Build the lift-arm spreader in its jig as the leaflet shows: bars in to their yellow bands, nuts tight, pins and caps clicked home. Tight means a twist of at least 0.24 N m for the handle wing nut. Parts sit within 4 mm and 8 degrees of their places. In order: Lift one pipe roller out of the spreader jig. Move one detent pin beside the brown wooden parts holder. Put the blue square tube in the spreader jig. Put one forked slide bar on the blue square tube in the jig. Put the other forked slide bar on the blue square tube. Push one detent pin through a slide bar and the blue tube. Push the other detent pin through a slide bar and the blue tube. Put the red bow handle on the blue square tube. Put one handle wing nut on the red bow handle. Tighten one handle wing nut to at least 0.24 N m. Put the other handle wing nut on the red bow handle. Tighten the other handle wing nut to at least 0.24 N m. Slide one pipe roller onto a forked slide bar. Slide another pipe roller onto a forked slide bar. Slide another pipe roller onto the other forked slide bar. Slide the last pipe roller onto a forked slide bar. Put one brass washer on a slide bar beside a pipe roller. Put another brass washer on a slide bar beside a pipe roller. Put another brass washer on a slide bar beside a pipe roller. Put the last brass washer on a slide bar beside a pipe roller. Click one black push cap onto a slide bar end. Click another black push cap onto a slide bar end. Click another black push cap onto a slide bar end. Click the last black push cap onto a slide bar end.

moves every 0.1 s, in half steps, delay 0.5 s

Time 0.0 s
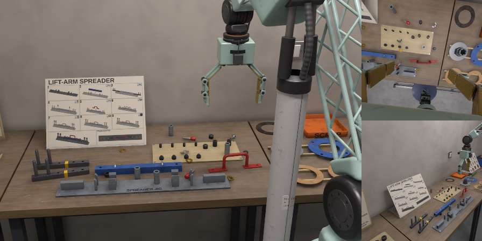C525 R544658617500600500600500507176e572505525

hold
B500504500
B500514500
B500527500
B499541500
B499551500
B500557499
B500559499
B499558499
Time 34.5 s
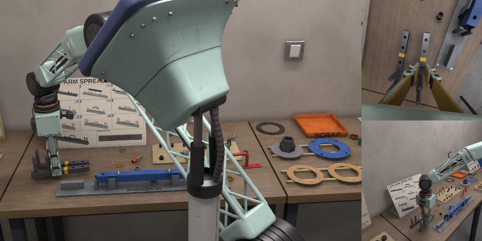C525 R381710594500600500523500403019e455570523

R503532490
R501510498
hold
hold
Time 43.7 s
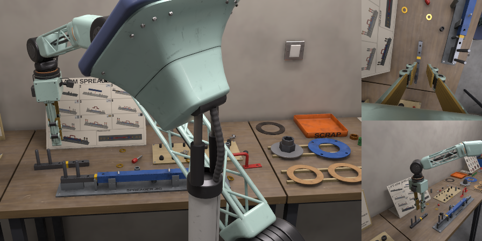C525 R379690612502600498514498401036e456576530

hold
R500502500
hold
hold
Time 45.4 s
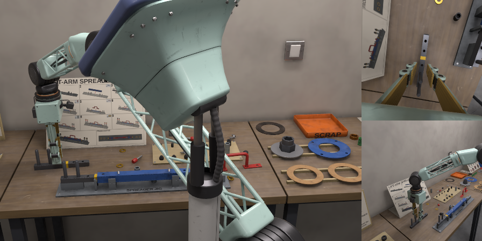C525 R376712614501600499514499401036e451584535

R500500500500500500463
hold
hold
hold
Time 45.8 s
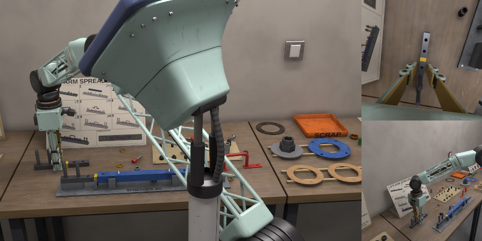C525 R376717614500600500514500401036e451586536

hold
hold
R502494501
R507460499500498500500
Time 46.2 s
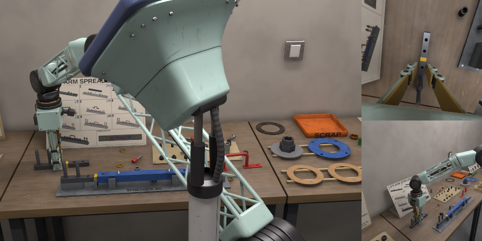C525 R376717615500600500514500401025e451586536

R517420497500492500500
R544392492500476500500
R572396489500460500500
R599426484498448499500
R619454480498438499500
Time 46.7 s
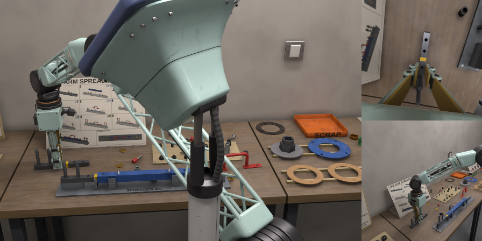C525 R376717614500600500515500401019e451586536

R628482480497432496500
R630488479497432496500
R628492480498432495500
R630494479498432495500
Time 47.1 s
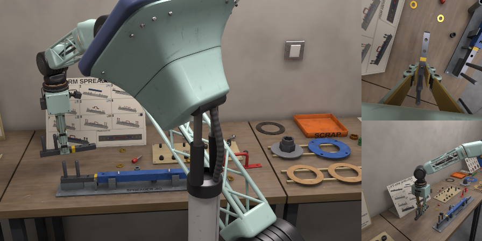C525 R387698613499600501536501407019e459573531

R629492478498432495500
R629492478498432495500
R628492480498432495500
R625494481498434495500
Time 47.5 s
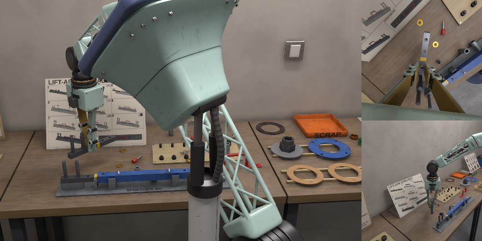C525 R414695608498600501576502435019e476556525

R623494480498436495500
R623494480498436495500
R623494480498434495500
R622494482497434496500
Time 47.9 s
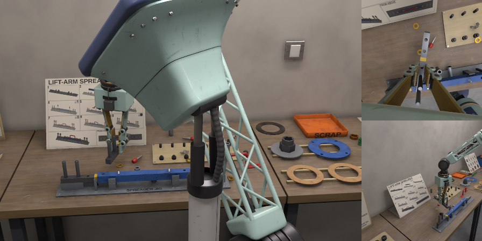C525 R441694603498600501598502481019e492545519

R621494481497436496500
R621494481500438496500
R618496482500438496500
R618494482498438495500
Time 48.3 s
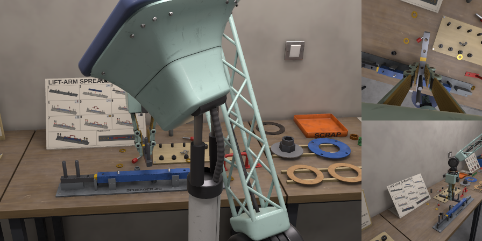C525 R467694599499600501595501530019e506537514

R617496484498438495500
R616494481500438496500
R616498481500438496500
R616506481500440496500
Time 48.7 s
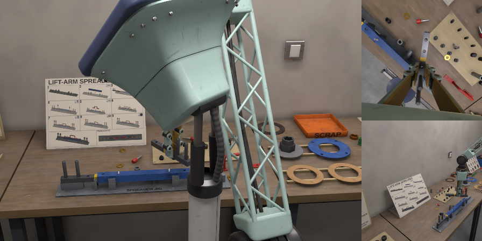C525 R492694594498600501570501571019e519532510

R607518485500444496500
R581536488500458496500
R550542493501474494500
R522530495499488493500
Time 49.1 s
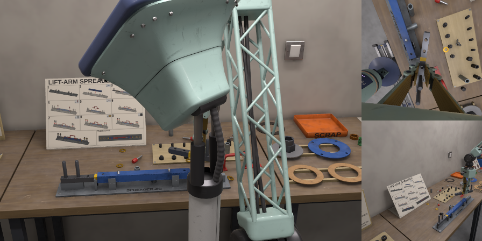C525 R516694590498600501531500595019e531528506

hold
hold
R499496502
hold
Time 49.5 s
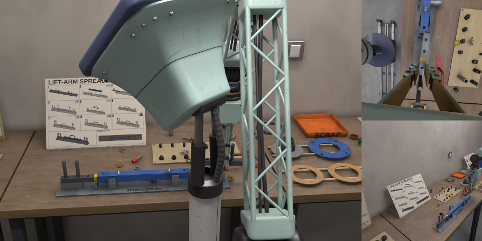C525 R536699586497600501494499600019e541527505

hold
hold
hold
hold
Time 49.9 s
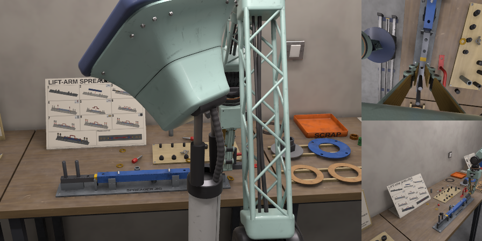C525 R538702586501600500491500600019e541529508

R497514501
R493530501499500502500
R485528499
R476508495
R469496496
R466496497
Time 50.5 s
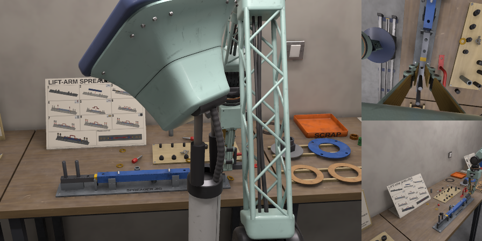C525 R538702586500600500491500600019e541529508

R460496496
R453496497
R449496495
R449496495
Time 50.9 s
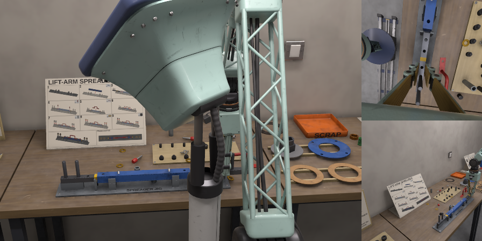C525 R535708586500600500491500600019e540531512

R449496495
R453496495
R470496497
hold
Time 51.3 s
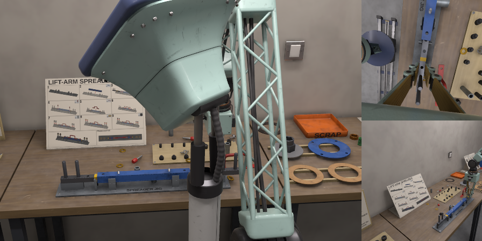C525 R526708585500600500491500600019e535531512

hold
hold
hold
hold
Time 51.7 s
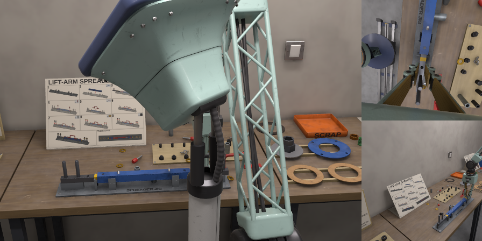C525 R516708585500600500491500600019e530531512

hold
R500500500500500500512
hold
hold
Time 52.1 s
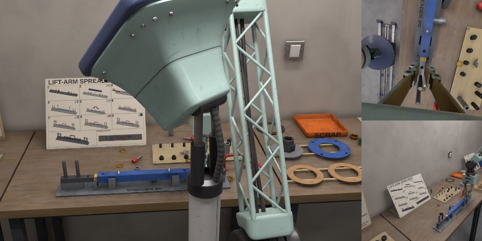C525 R514708585499600500491500600019e529531512

hold
hold
hold
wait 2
R491462505500510500500
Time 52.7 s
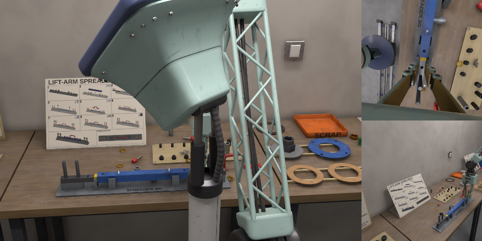C525 R514708585500600500491500600030e529531512

R479428512499522502503
R453424524501546503500
R431452537500566504500
R417480542499574506500
R420498541501574507500
R422512542503574508500
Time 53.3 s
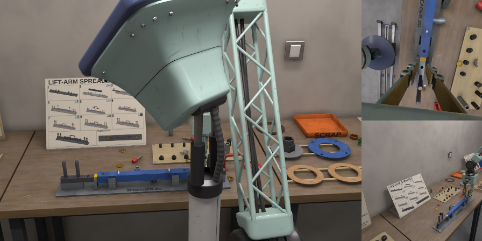C525 R514706585499600500494500600031e529531510

R423516538505572507500
R428516538506568505500
R429516537506566505500
R431516536506564505500
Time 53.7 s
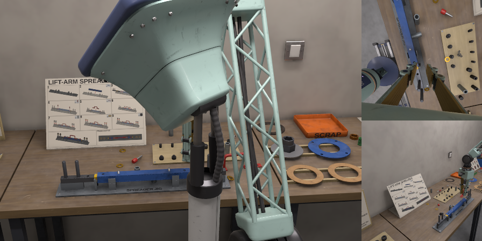C525 R502694591497600501535500594034e526529507

R432514534508562506500
R434516535509562504500
R438514532507560504500
R435516533507560504500
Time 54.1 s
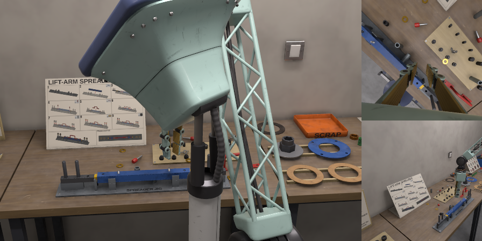C525 R486696600497600505577499563034e518533512

R438516532508558502500
R437516534506558501500
R437520534506560501500
R440526531507556499500
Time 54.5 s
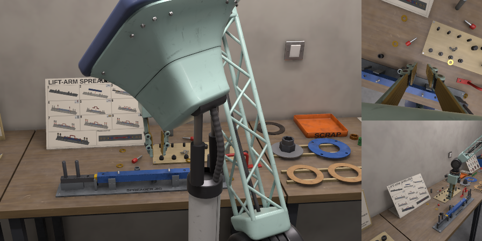C525 R472699607498599510598499522034e509538517

R448532524507548499500
R464528518504534500500
R485514508
R496502503504502502500
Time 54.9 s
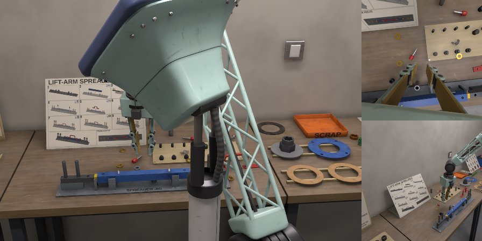C525 R459703614504599513598499478034e499544522

hold
hold
hold
hold
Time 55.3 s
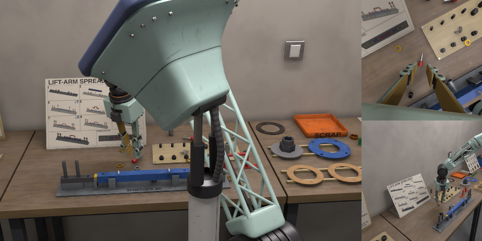C525 R449708620510599513584499445034e489553528

hold
R500516500
R501532498
R498540499
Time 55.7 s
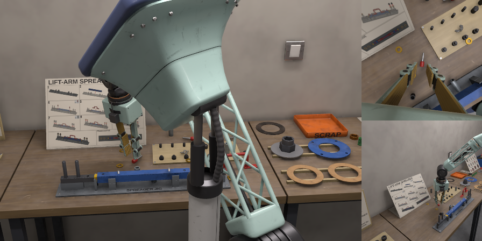C525 R448709620510598515583500444034e488553528

R498530499500500500500
R501518498
hold
hold
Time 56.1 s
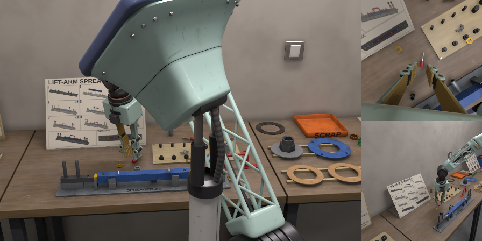C525 R448711620510598515583500444034e488553529

hold
R500500500500500500465
hold
hold
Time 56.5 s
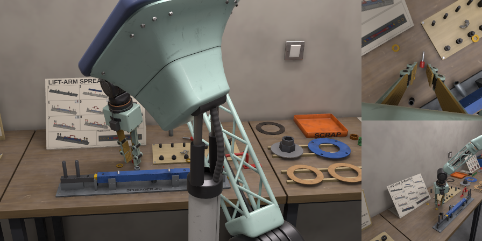C525 R448716620510598515583500444034e486556531

hold
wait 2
R498496499497498501500
R494476490491484505500
R491454482485466508500
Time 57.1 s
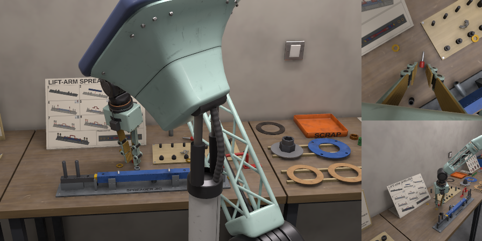C525 R448716620510598515583500444025e487556531

R490450475480456510500
R487464476475450510500
R485474471470444507500
R484474465464438505500
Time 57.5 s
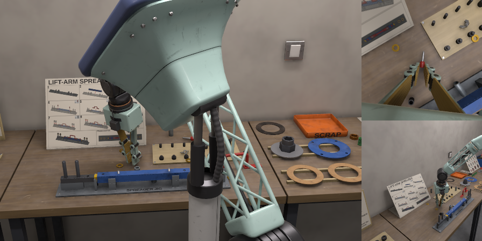C525 R448716620510599514583500445016e487556531

R483474463462432499500
R481476462460428496500
R482478460461428490500
R483480461462428486500
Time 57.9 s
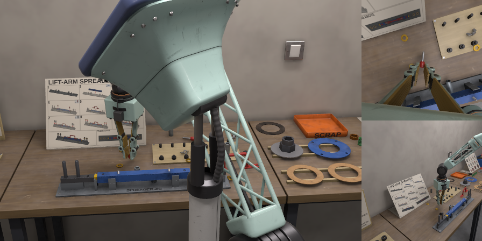C525 R446707615502600504596500472016e491552530

R482480460465428481500
R483480461468428473500
R482480460473428469500
R483480461476426466500
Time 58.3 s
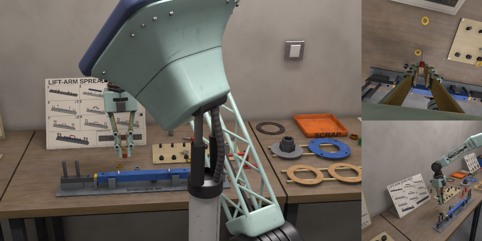C525 R442702608504598481598500520016e488558535

R483478463480426464500
R483478463485426462500
R481478462492426458500
R481476462496426458500
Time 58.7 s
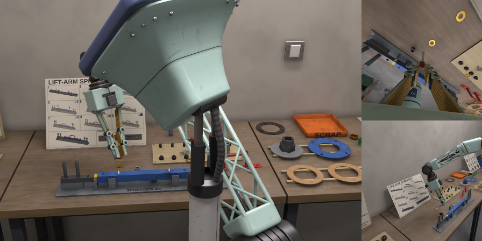C525 R439697600529590467575500566016e475570539

R480476464502426459500
R482476464506426461500
R478478463511424463500
R477480464515426465500
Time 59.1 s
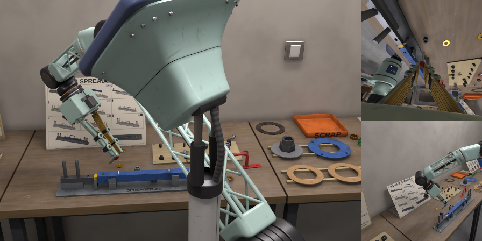C525 R435693592562576479532501595015e456577532

R478484463518426469500
R477490464520426472500
R479504465522434477500
R483522472519448485500
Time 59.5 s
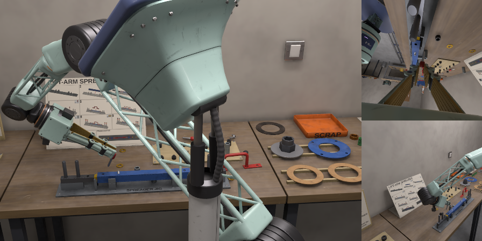C525 R432688585582555517480500598015e441575513

R489530481512468490500
R495518491
R498504499498498499500
R499500502497502501500
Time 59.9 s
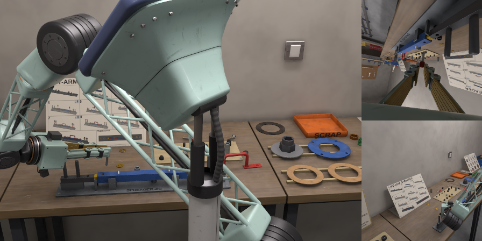C525 R428685577570530564432500574015e435567490

R500500500
hold
hold
hold
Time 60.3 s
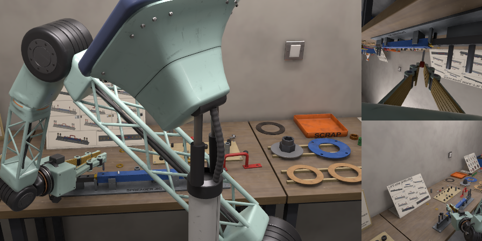C525 R425689573551517584415500552015e430569483

hold
hold
hold
R500498500
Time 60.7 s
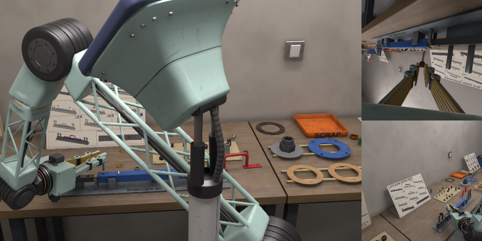C525 R425689573552518583415500553015e430568483

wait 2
R501500503
hold
R500502500
R499512497
R497524496
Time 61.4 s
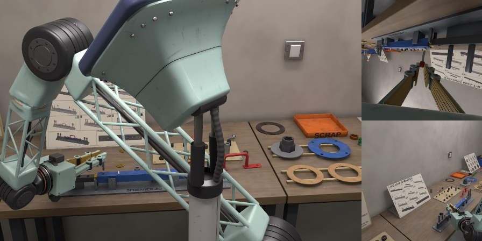C525 R425689573552518583415500553015e430568483

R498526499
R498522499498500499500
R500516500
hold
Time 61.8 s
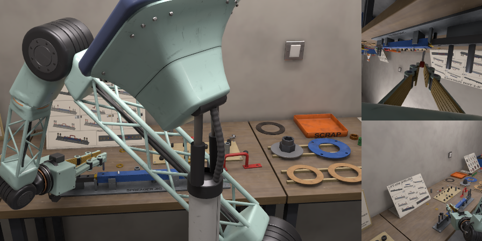C525 R425689573552518583415500553015e430568483

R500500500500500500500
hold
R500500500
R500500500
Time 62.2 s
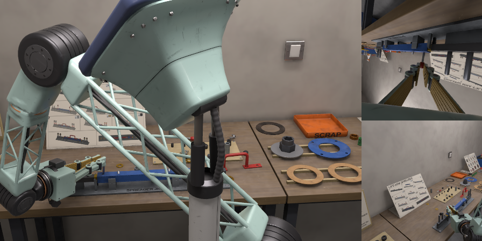C525 R425694573552518583415501553000e427572484

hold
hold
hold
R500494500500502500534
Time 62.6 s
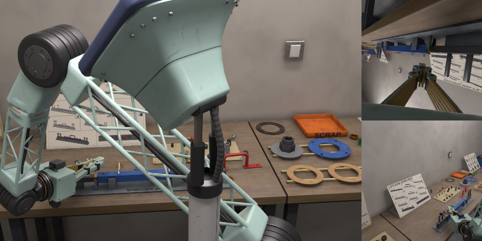C525 R425694573552518583415501553000e427572484

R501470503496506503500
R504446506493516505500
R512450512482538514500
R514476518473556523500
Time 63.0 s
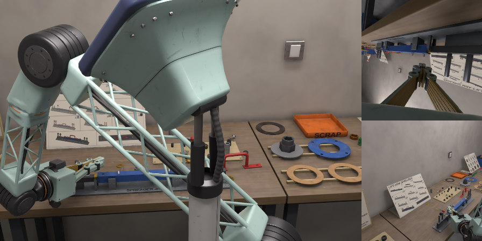C525 R425694573552518583415501553000e427572484

R516496521473566529500
R515506520475568532500
R516516521479568534500
R516518521484568537500
